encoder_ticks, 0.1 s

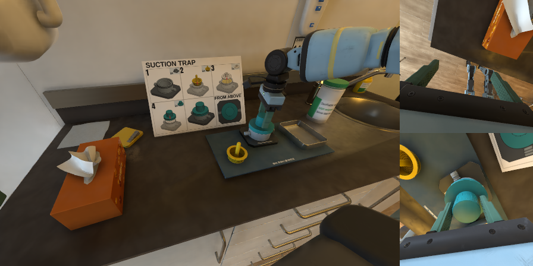R joints -17 132 29 81 124 -73 129, 548 -447 991, 0 1 -100, 89 -45 0, 56. L joints 143 54 -86 114 -66 105 -116, 418 253 1102, 0 0 -100, 0 -100 0, 110. Torso joints 393. Base. Camera 198 -34 1309, 72 -31 -62, -40 -92 0
1857,3553,2374,2974,3456,1217,3520,56,3670,2664,1070,3349,1293,3246,728,110,393,0,0,2048

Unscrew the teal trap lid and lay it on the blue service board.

1867,3564,2351,2975,3472,1229,3661,56,3670,2664,1070,3349,1294,3246,728,110,393,0,0,2048
